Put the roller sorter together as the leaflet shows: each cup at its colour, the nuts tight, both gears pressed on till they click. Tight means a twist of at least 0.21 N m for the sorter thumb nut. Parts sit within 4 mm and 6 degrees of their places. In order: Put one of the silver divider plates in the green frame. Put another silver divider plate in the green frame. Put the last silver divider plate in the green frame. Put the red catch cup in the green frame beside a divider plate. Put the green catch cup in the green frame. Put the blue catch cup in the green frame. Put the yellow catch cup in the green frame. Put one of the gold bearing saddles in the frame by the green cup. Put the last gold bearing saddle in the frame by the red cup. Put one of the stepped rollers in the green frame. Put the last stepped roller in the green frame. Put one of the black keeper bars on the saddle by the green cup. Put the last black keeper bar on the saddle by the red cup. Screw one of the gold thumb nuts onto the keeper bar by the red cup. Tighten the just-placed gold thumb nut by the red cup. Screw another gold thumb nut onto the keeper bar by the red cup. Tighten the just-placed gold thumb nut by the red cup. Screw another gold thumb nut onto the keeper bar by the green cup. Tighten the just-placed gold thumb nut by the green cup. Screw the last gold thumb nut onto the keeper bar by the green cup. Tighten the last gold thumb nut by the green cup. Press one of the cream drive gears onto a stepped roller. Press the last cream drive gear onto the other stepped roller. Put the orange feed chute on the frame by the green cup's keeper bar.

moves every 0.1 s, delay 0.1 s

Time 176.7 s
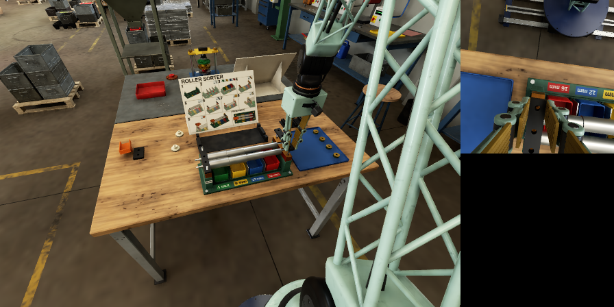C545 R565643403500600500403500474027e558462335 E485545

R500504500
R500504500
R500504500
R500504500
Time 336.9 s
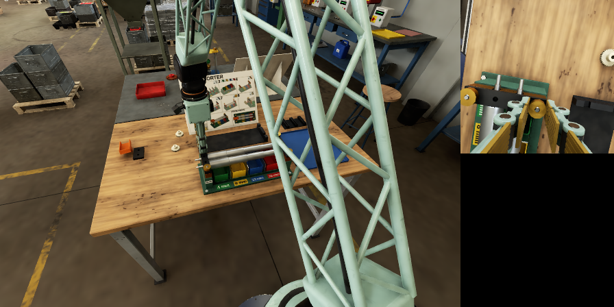C545 R472649408501600500470500595029e505473341 E485545

hold
R500499500
R500492500
R499483500500499500496
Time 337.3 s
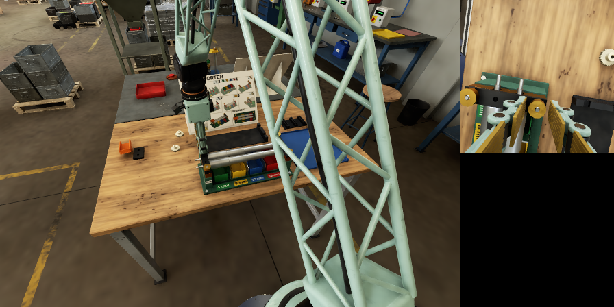C545 R472649408501600500471500596040e506472340 E485545

R494476504499495500500
R487476510497490501500
R480487515494483501500
R473499519493476501500
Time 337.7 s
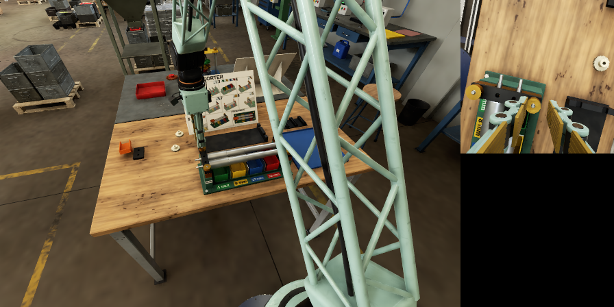C545 R468639410500600498460502592036e505472339 E485545

R469507523492473502500
R469510522492473503500
R469517523493473504500
R468524523493473506500
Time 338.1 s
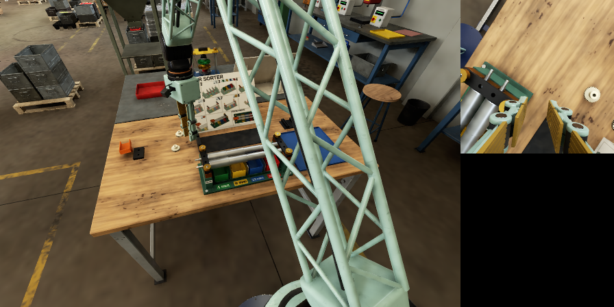C545 R455641420501599486427510568036e496485352 E485545

R469527523493473507500
R470528523493474507500
R469528522493474508500
R469528522493475509500
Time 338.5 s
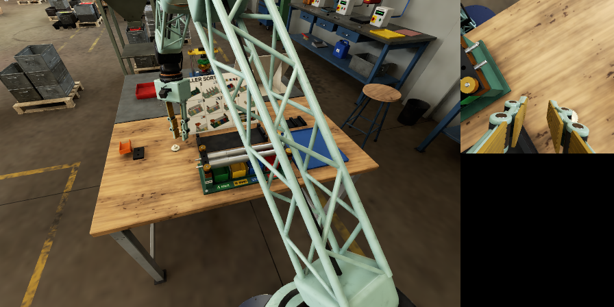C545 R442652430501597475406510532036e486506368 E485545

R473527519494478509500
R478527516496482508500
R487524509498490505500
R495518503500497503500
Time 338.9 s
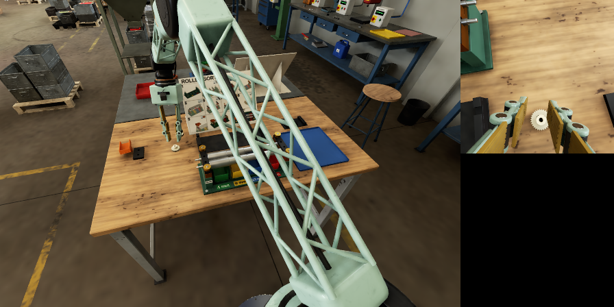C545 R431663437501594466400502501036e480525378 E485545

R499510501
hold
hold
hold
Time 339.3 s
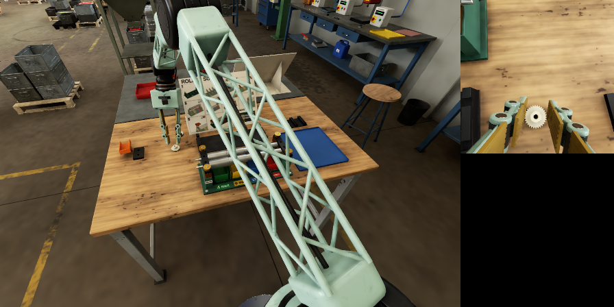C545 R431667438500594466400500500036e480526378 E485545

R499506501
R499513502
R499517502
R500517501
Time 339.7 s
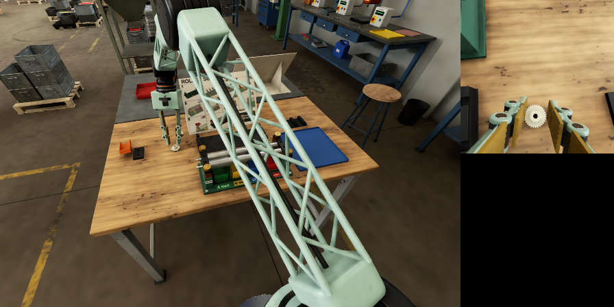C545 R430670438500594466400500500036e479529380 E485545

R500515501
R500511500
R500506500
hold
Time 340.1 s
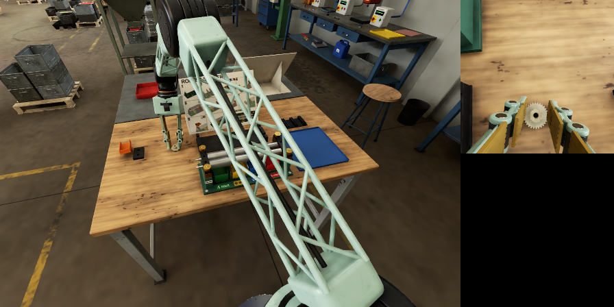C545 R430676439500594466400500500036e479532381 E485545

hold
R500500500500499500464
hold
R500500500500500500500
